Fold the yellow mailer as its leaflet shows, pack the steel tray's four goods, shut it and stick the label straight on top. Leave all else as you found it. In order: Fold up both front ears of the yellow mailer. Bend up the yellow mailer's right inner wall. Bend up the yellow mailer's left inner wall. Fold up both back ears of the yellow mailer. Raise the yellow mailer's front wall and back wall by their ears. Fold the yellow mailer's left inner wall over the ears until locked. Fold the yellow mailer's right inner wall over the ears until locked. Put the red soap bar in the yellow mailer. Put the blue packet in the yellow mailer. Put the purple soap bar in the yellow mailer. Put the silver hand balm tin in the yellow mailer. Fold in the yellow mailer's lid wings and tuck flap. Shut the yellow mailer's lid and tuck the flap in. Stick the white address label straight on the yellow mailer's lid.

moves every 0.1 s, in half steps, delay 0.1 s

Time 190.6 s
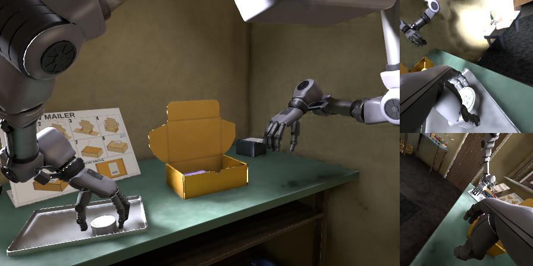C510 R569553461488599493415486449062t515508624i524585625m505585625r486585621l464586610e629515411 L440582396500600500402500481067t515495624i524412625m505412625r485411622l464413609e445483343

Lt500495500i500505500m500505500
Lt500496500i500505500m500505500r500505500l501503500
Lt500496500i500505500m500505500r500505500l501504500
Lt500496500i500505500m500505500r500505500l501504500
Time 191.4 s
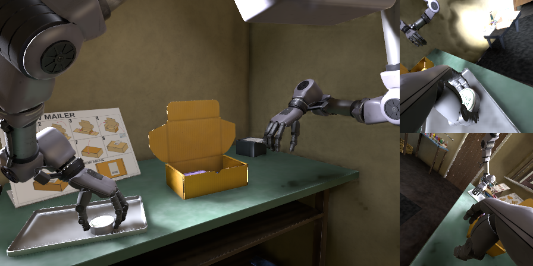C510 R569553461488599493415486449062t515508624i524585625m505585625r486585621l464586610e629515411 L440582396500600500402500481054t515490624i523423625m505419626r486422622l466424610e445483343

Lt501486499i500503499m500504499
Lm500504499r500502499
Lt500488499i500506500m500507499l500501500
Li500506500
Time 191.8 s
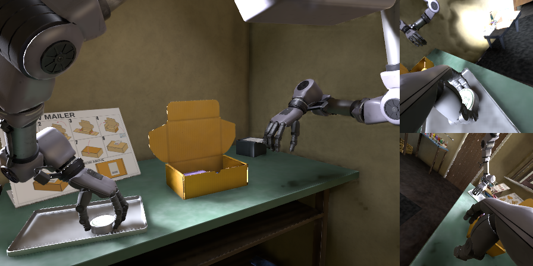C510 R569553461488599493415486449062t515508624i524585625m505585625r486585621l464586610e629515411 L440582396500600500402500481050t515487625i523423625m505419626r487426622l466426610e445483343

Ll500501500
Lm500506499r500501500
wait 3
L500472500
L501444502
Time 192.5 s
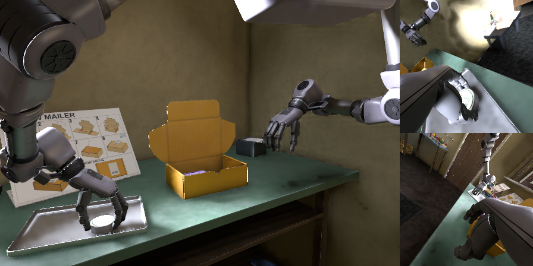C510 R569553461488599493415486449062t515508624i524585625m505585625r486585621l464586610e629515411 L440582396500600500402500481050t515487625i523424626m505420626r487426621l467427610e445483343

L508428512
L525430527500496500500
L550440550500494500500
L566452568500492500500
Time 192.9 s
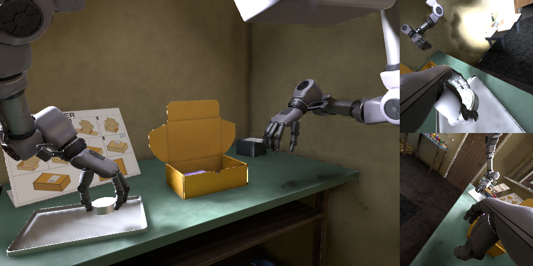C510 R569553461488599493415486449062t515508624i524585625m505585625r486585621l464586610e629515411 L443568398500600500402500480050t515487625i523424626m505420626r487426622l467427610e437470341

L574460576499490498500
L576460577501490497500
L577468579502490499500
L580476582500490500500
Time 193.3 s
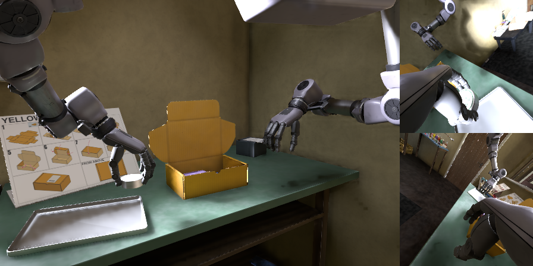C510 R569553461488599493415486449062t515508624i524585625m505585625r486585621l464586610e629515411 L458559414500600500404500473050t515487625i523424626m505420626r487426622l467427610e437472343

L581488584499490498500
L581494584501490497500
L580496582502488499500
L580496582500488500500
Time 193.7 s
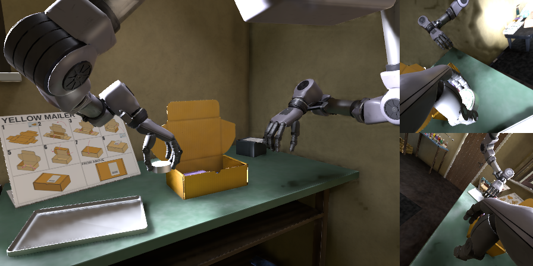C510 R569553461488599493415486449062t515508624i524585625m505585625r486585621l464586610e629515411 L475556431500600500406500466050t515487625i523424626m505420626r487426622l467427610e450492350

L578498583500490500500
L581498586500492500500
L581502584
L580504582502496499500
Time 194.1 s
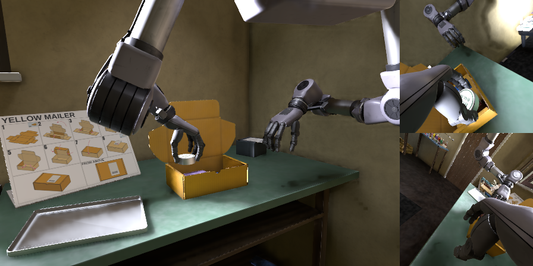C510 R569553461488599493415486449062t515508624i524585625m505585625r486585621l464586610e629515411 L492555449499600500409499459050t515487625i523424626m505420626r487426622l467427610e470510364

L580504582502496499500
L577508579500496500500
L565530568
L549552548500498500500
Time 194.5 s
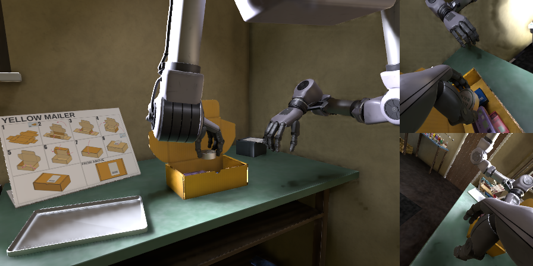C510 R569553461488599493415486449062t515508624i524585625m505585625r486585621l464586610e629515411 L509557466499600500410499457050t515487625i523424626m505420626r487426622l467427610e492517381

L523562524502498499500
L506560506
L497548499
L499534498
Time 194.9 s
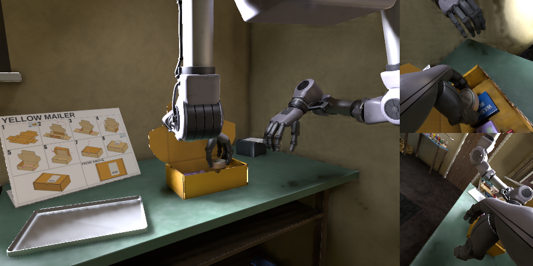C510 R569553461488599493415486449062t515508624i524585625m505585625r486585621l464586610e629515411 L516569473500600500410500456050t515487625i523424626m505420626r487426622l467427610e500518387

L499528498
L499524498500500500500
L498516501
hold
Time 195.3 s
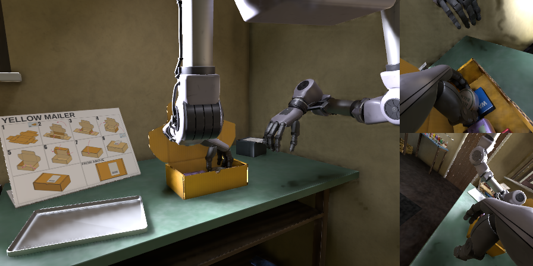C510 R569553461488599493415486449062t515508624i524585625m505585625r486585621l464586610e629515411 L516575473500600500410500456050t515487625i523424626m505420626r487426622l467427610e500518387

hold
hold
R496488514498508507500t500499500i500502500m500502500r500502500l500501500 Lt500491499i500504499m500504499r500501500
R494474530496516512500t500495500i500505500m500505500r500505500 L502500499t500497500i500501500m500502500r500501500
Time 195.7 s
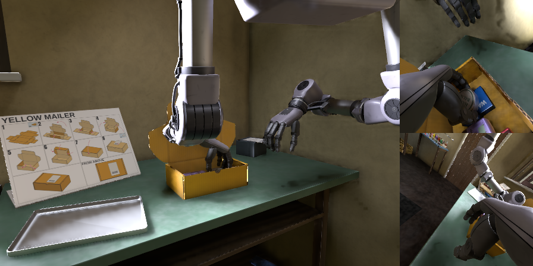C510 R569552461488599493415486450062t515508624i524585625m505585625r486585621l464586610e629515411 L516576473500600500410500456050t515487625i523424626m505420626r487426622l467427610e500518388

R491464541493520517500t500492500i501508500m500508500r499508500l499504499 L504500499500498500500t500501500i500499500m500499500r500499500
R489458546493524522500t500491500i501509500m500509500r499509500l498507497 Ll500499500
R488456551493526524500 L502500499i500499500m500499500r500498500l500498500
R488456551493528524500 L502496499t500501500i500499500m500499500
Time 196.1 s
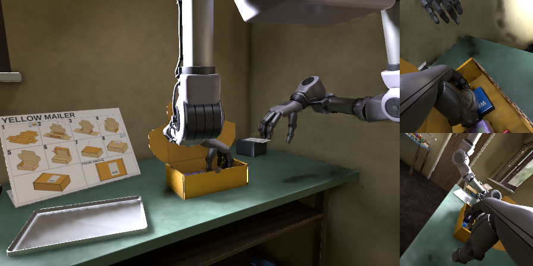C510 R566544470473596491411471465080t514499624i525594625m505594625r485594621l463592608e633514416 L516576473500600500411500455053t515489625i523423626m505418626r487425622l466427610e500518387

R488456549493528522500l500500501 L502480499500498500500t500503500i500497500m500497500r500497500l499496500
R489458546493526522500 L499460498t500504500i501494500m500496500r499493500l499493500
R489464542495522521500 L499436498t500502500i501494500m500497500r499492500
R492472532495518517500l500501500 L497422497501498497500t500499500m500500499l499494500
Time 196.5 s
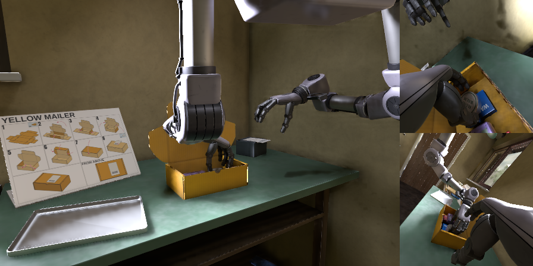C510 R563534481456589493412455485083t514498624i525596625m505596625r485596621l462593607e636513420 L516570473500600500411500454060t515492625i524419626m505415626r486420622l465421610e501518386

R494482519 L490424484507490489500t500502500i500495500m500498500r499494500l498493500
R498494505499504503500 L483436470515482482500t500506500i501493500m500494500r499493500l499493500
L478452461517478477500t500509500i501490500m500490500r499491500l499494499
L480466461519476476500t500509500i501492500m500491500r499492500l498493497
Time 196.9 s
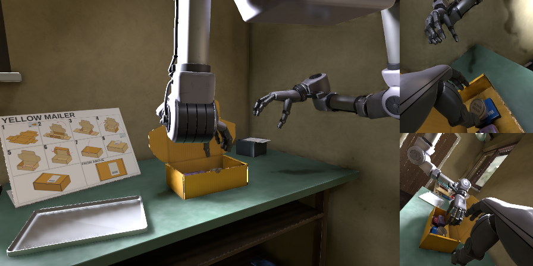C510 R562531484450587494414450491083t514498624i525596625m505596625r485596621l462594607e637513422 L514554469509599508416512447069t515495625i524411626m505411626r485411622l463412609e497517379

L481476464519476476500
R501500502 L480476462519476476500
L478478461519476476500r500499500
L478478463519478476500
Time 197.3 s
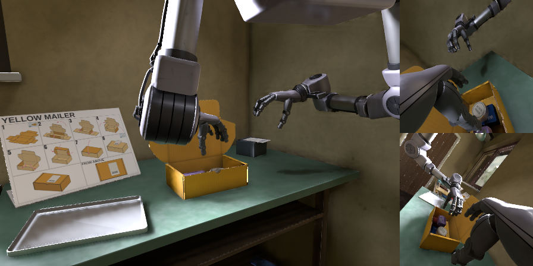C510 R562531484450587494414450491083t514498624i525596625m505596625r485596621l462594607e637513421 L511548461523594524430533437083t515503625i525405626m505404626r485405622l463409608e488514361

R500500500 L482482468518480479500
L486486473514482485500
L490492484507490491500
L496498495503496497500
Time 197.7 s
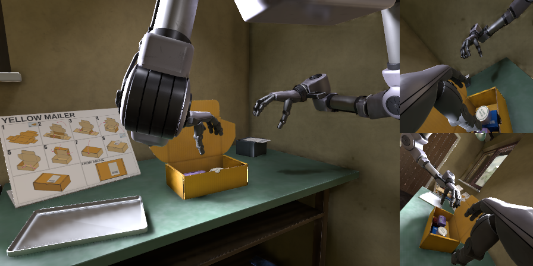C510 R562531484450587494414450491083t514498624i525596625m505596625r485596621l462594607e637513421 L508544456531587538445549433083t515503625i525405626m505404626r485404622l463409608e485507346

L498500501
hold
hold
hold
B500500501
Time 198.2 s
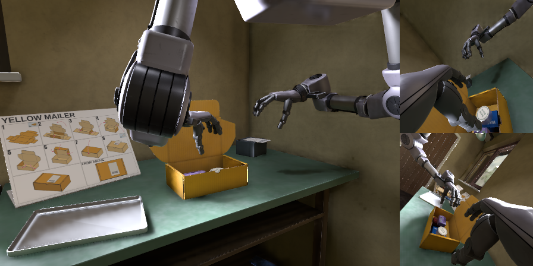C510 R562531484450587494414450491083t514498624i525596625m505596625r485596621l462594607e637513421 L508544455532587539445550433083t515503625i525405626m505404626r485404622l463409608e485507345

B496500510
B488500526
B479500544
R500502494500500500500 B472499557
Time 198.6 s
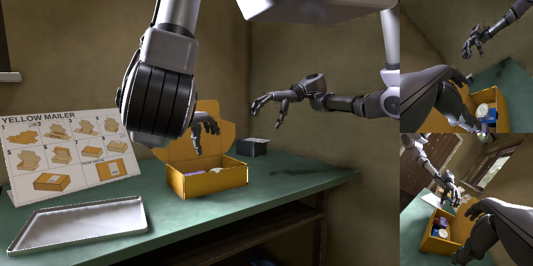C510 R558531482451587492414450487083t514498624i525596625m505596625r485596621l462594607e636513422 L505544450529587540449550430083t515503625i525405626m505404626r485404622l463409608e487507340

B470499562
R502500499 B471499560
B476499551
B483499537
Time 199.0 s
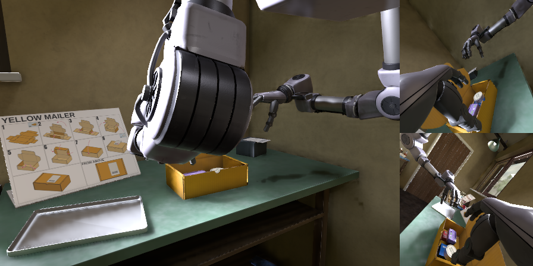C510 R546531468453587483418450472083t514498624i525596625m505596625r485596621l462594607e633513424 L499544427522587545462550422083t515503625i525405626m505404626r485404622l463409608e501507317

B492500519
hold
hold
hold
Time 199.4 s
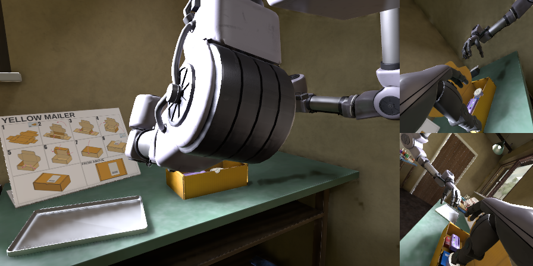C510 R543531464454587481420450467083t514498624i525596625m505596625r485596621l462594607e632513425 L498544421519587546466550420083t515503625i525405626m505404626r485404622l463409608e508507309

hold
hold
hold
R499496509496502501500l500501500 L483494512497496491500t500499500i500501500m500502500r500502500l501503501
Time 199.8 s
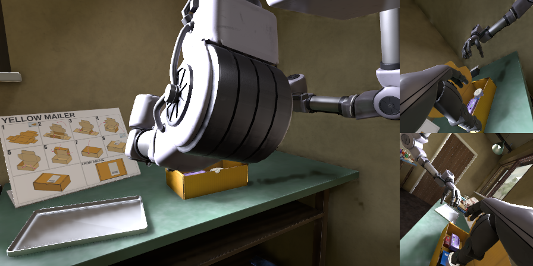C510 R543531465454587481420450468083t514498624i525596625m505596625r485596621l462594607e632513425 L498544422520587546466550420083t515503625i525405626m505404626r485404622l463409608e508507309

R497492520493504505500 L466488525493490481500t500496500i500505500m500505500r501506500l501506501
R492486532489506506500 L451482534489486476500t500492500i499508500m500508500r501509500l502509501
R492484537486508507500 L445482536488486472500t500490500i499510500m500510500r501510500l502508500
R491484541484510508500 L445482536487484471500t500490500i499510500m500511500r501511500l501507499
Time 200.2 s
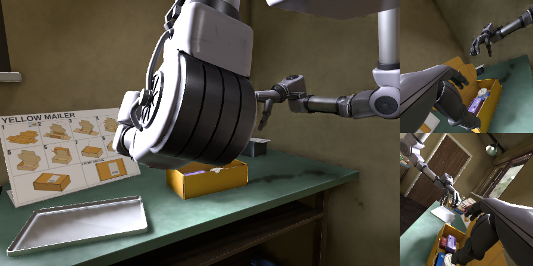C510 R542529469450584477420446473083t514498624i525596625m505596625r485596621l462594607e631512427 L491541427528586542479549415071t515497625i524411626m505410626r485411622l465418611e501508313

R492484543484510508500 L446482538487484471500t500491500i499511500m500511500r501511500l501506499
R492482543484510508500 L448482538487484471500t500491500i499511500m500511500r501511500l501507499
R492482543484510508500 L447484536487484471500t500491500i499511500m500511500r500505500l501503500
R492482543484510510500 L445484536487484471500t500490500i500505500m500506500r500505500l501503500
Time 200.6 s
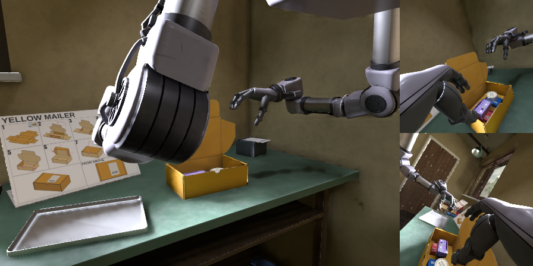C510 R540525478443577471423438487083t514498624i525596625m505596625r485596621l462594607e628512433 L480537435543582538500543410046t515485625i523425626m505424626r487425622l467427609e490510322

R492482543484510510500 L445484536487484471500t500499499i500503499m500502499r500504500
R492484543484512508500 L447482536487484471500t501489497i499508498m500505498
R490482544484512508500 L447482536489484470500t500498500i500501500m500502500
R491482541484510508500 L447484536489484470500t500495500i500501500m500501500
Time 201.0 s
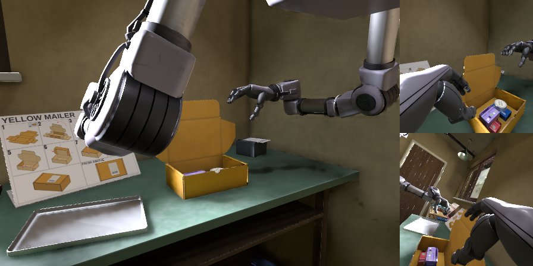C510 R538521487436569467426432500083t514498624i525596625m505596625r485596621l462594607e625511438 L469533442556574537519532407029t515476623i522433625m505431624r487429622l467429609e482510331

R492482543484510510500 L445484536487484471500t501487498i500505499m500503500
R490484544484510510500 L447484536488484472500t500501500i500499500m500499500
R486486545486510507500 L448486538487484471500t500504501i500497501
R480490545489508506500 L450490545487484471500
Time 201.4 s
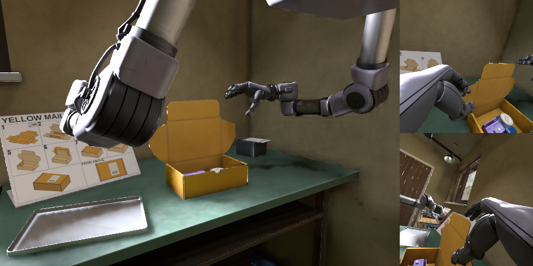C510 R536517497429560464432428514083t514498624i525596625m505596625r485596621l462594607e621510443 L458529450568563538536517408023t515471623i522434625m505432625r487430622l467429609e475509341

R474496545491506505500 L455496554489486474500
R474502535 L478512557492490484500
R481504524 L499524551
R491504512 L509522533
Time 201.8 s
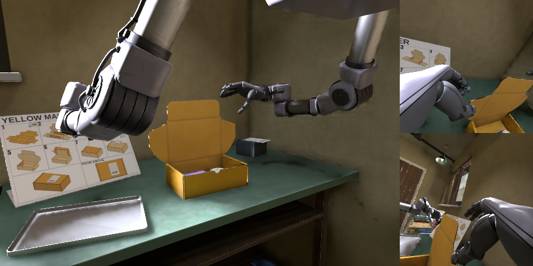C510 R531516505426556463435427520083t514498624i525596625m505596625r485596621l462594607e614508449 L451530462574554540545504411031t515476625i522430626m505430625r487430622l467429609e471507354

L505510513
hold
hold
hold
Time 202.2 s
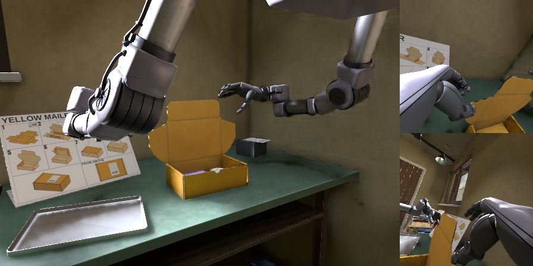C510 R530517506426557463434427520083t514498624i525596625m505596625r485596621l462594607e612508450 L452532465574555540545504411031t515476625i522430626m505430625r487430622l467429609e472508359

hold
hold
R485510493 L515510507t500496500i500505500m500503500r500504500l501503500
R469522485 L529522515t500494500i499506500m500505500r500505500l501505500
R464528481 L538528518502500499500r500505500l501505500
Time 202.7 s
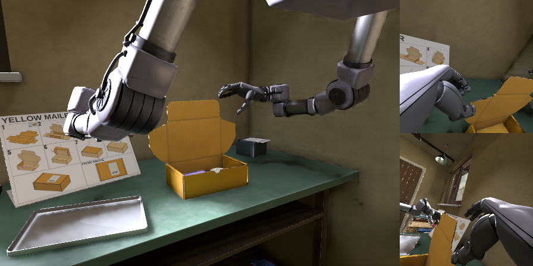C510 R529517506426557463434427520083t514498624i525596625m505596625r485596621l462594607e611508450 L453532465574555540545504411030t515475625i522431626m505430625r487430622l467430609e473508359

R463528479503498501500 L539528520t500498499m500500501r500503500l501504500
R464528481 L536526519t500493498i500504499m500501500
R467524484 L531522516t500499500i500500499m500502500l500501500
R480514490 L518514509501498502500t500501501i500499500
